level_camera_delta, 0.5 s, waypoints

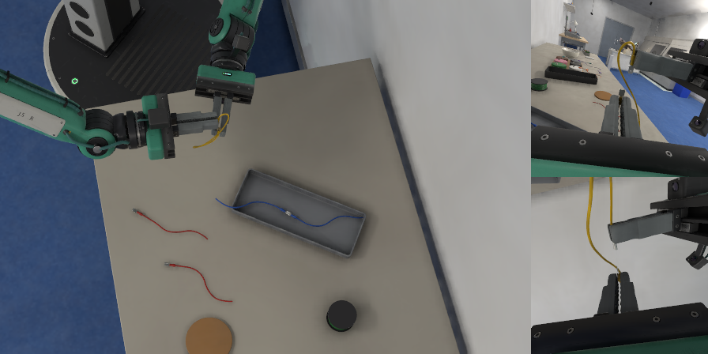R -42 1470 699, 99 4 16, -16 0 99, 4. L -29 1533 712, -10 -3 -99, -99 -10 11, 4. Camera 1703, 4 93 37, 100 -4 0

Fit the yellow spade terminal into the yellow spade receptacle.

R512501504500500500496 L501500501500500500496
